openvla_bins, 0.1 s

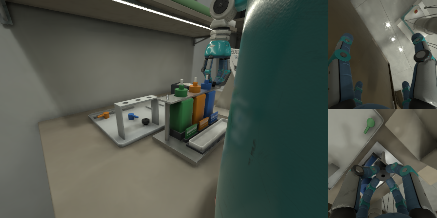R 176 -101 473, -2 94 35, 66 27 -70, 21, tips 0 -16 123, 18 0 123, 0 18 123, -16 0 123. L -445 50 -293, 0 94 35, 51 -30 81, 126, tips 0 73 123, 73 0 123, 0 -73 123, -73 0 123. Base. Head -60 20. Camera 222, 0 -94 -35

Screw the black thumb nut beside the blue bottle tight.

128 128 128 128 133 129 12 128 128 128 128 128 128 128 128 128 128 128 128 128 128 128 128 128 128 255 128 128 128 128 128 128 128 128 128 128 128 128 128 128 128 128 128
